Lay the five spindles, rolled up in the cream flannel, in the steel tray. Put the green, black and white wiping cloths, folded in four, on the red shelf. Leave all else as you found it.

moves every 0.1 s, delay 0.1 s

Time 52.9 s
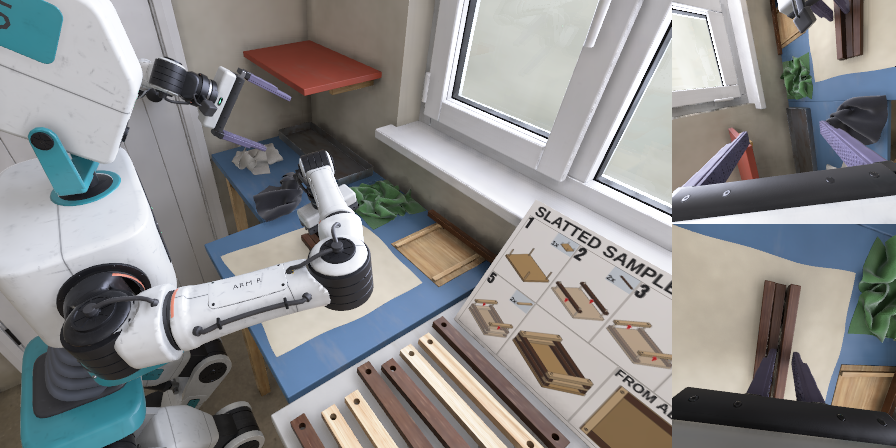C540 R502667422517598511583480552029e502599341 L462604473570557543451582470128e366584498

R517481502502500496500
R528488504503500494500
R536494505504500493500
R540497505505499492500
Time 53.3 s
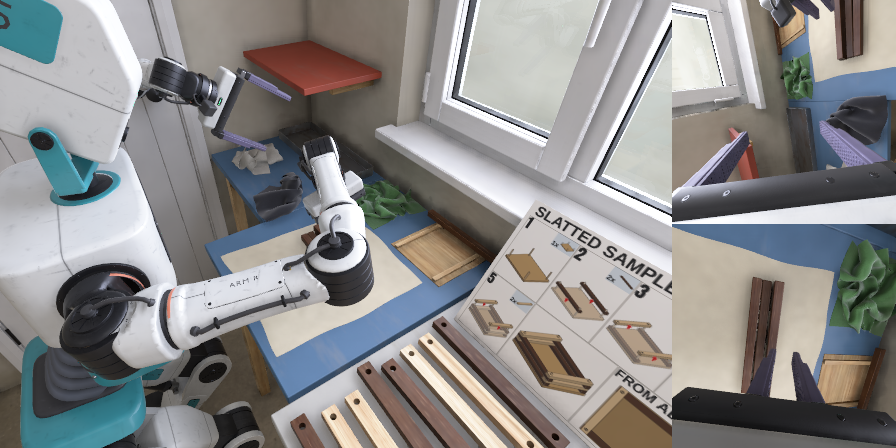C540 R509658423522596514582474551029e502595339 L462604473570557543451582470128e366584498

R541497505505499492500
R541496505505500492500
R540496506505500492500
R540497505505500492500
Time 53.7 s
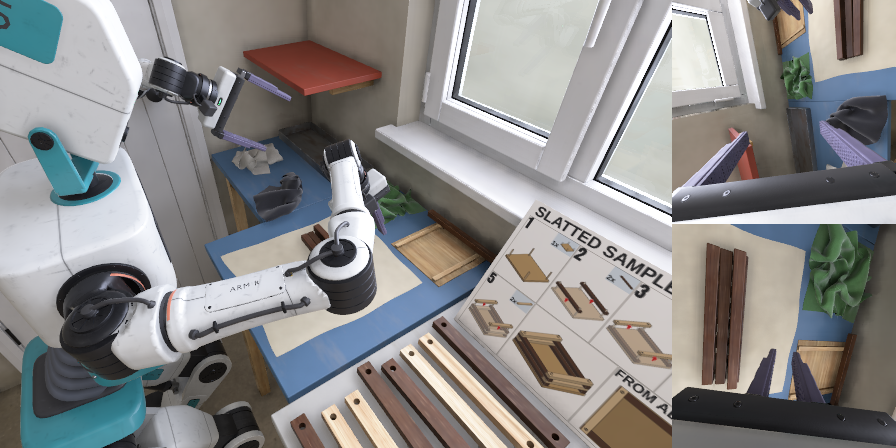C540 R527657426533592521578461549029e503596337 L462604473570557543451582470128e366584498

R540497505505500492500
R540496505505500492500
R540495506505500492500
R540496506505500491500
